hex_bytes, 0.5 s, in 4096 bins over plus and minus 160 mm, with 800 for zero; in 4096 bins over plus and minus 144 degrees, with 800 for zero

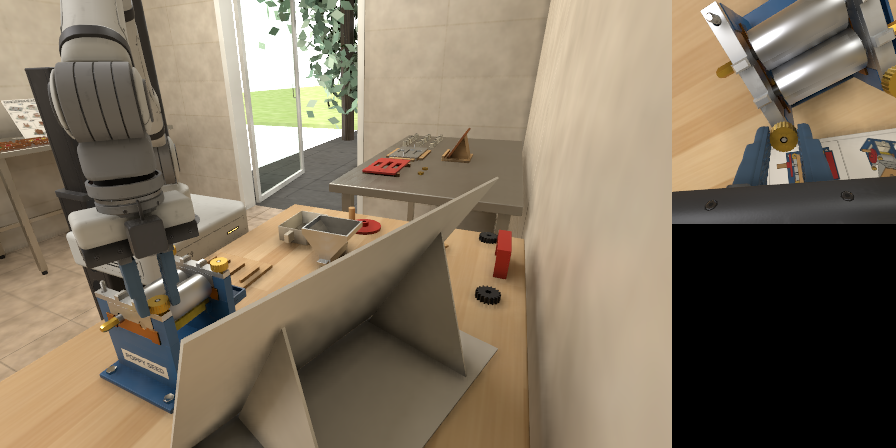R -220 245 352, 0 100 0, 75 0 66, 24. Base. Camera 1245, -1 39 92, 100 2 0

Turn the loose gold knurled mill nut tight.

80180C80C800800804B1A800800800
